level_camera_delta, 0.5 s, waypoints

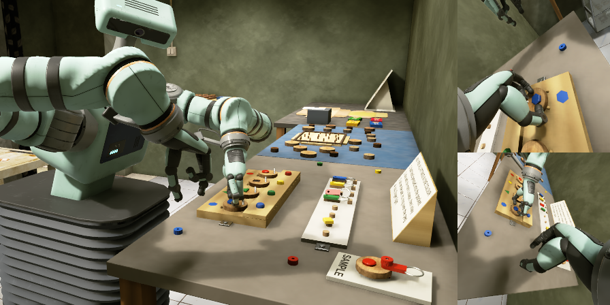R -61 204 592, 0 100 0, 78 0 63, 18, tips 13 18 105, 13 61 106, 5 36 63. L 10 293 774, 0 100 0, -16 0 99, 17, tips 14 -19 90, 14 -59 92, 5 -37 62. Base. Camera 1118, 0 23 97, 100 -1 0

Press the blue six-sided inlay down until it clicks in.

R500500499t500500500i500500500m500500499 L501489484500500500501t500500500i500500500m500500500 B500499500
